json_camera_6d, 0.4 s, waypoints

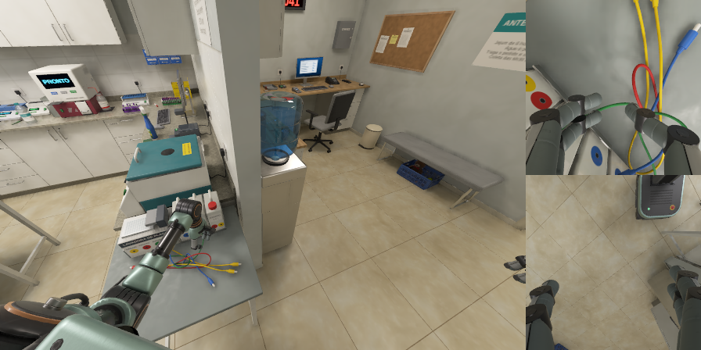R 560 194 317, 0 77 64, -97 -17 20, 126, tips 0 -75 146, 12 74 147, -12 74 147. L -272 303 797, 0 76 65, -30 62 -73, 27, tips 0 23 146, 12 -22 147, -12 -21 146. Base. Head 15 40. Camera 1655, 0 -77 -64
{"right": {"position": [0.560, 0.194, 0.317], "rotation": [-0.260, 0.619, -0.741, -0.966, -0.167, 0.199], "gripper": 0.126, "thumb": [0.000, -0.075, 0.146], "index": [0.012, 0.074, 0.147], "middle": [-0.012, 0.074, 0.147]}, "left": {"position": [-0.272, 0.303, 0.797], "rotation": [0.955, 0.194, -0.223, -0.296, 0.617, -0.729], "gripper": 0.027, "thumb": [0.000, 0.023, 0.146], "index": [0.012, -0.022, 0.147], "middle": [-0.012, -0.021, 0.146]}, "base": [0.000, 0.000, 0.000], "head": [0.263, 0.697]}

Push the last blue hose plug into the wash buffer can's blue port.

{"right": {"position": [0.560, 0.194, 0.317], "rotation": [-0.260, 0.620, -0.740, -0.966, -0.167, 0.199], "gripper": 0.126, "thumb": [0.000, -0.075, 0.146], "index": [0.012, 0.074, 0.147], "middle": [-0.012, 0.074, 0.147]}, "left": {"position": [-0.260, 0.326, 0.771], "rotation": [0.915, -0.243, 0.321, 0.402, 0.587, -0.703], "gripper": 0.027, "thumb": [0.000, 0.022, 0.146], "index": [0.012, -0.022, 0.147], "middle": [-0.012, -0.021, 0.147]}, "base": [0.000, 0.000, 0.000], "head": [0.262, 0.697]}
